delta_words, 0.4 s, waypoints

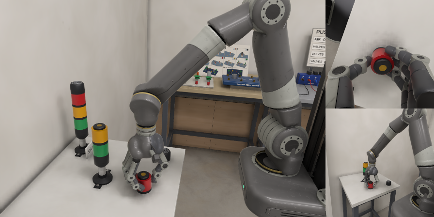R -37 548 693, 0 100 0, -95 0 -32, 45, tips 0 -30 175, 30 20 176, 0 38 179, -30 22 176. Base. Camera 591, 2 39 92, 100 -4 0

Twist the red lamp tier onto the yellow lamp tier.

R left 1 up 16 ccw 1 close 14t500524491i500494498m500475494r500493498 B500500500
